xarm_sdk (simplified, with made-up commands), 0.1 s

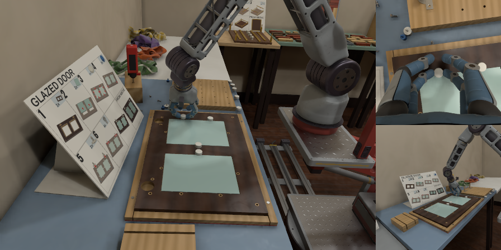R 787 -13 867, -5 -47 -88, -99 11 0, 13, tips 19 -15 147, 18 14 146, -18 16 147, -18 -16 147. Base. Camera 800 875 1356, -3 -85 -53, -100 0 5
arm.set_servo_cartesian([786.7, -12.5, 866.8, 180.0, -28.0, -96.4])
arm.set_gripper_position(88)
arm.move_thumb(18.6, -14.7, 146.6)
arm.move_index(18.4, 14.3, 146.4)
arm.move_middle(-18.4, 16.1, 147.1)
arm.move_ring(-18.4, -16.1, 147.0)
base.move(0.0, 0.0, 0.0)

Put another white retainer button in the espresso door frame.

arm.set_servo_cartesian([786.7, -12.5, 867.0, 180.0, -28.0, -96.4])
arm.set_gripper_position(163)
arm.move_thumb(18.6, -21.7, 146.6)
arm.move_index(18.4, 21.3, 146.4)
arm.move_middle(-18.4, 13.1, 143.1)
arm.move_ring(-18.4, -13.1, 143.0)
base.move(0.0, 0.1, 0.0)
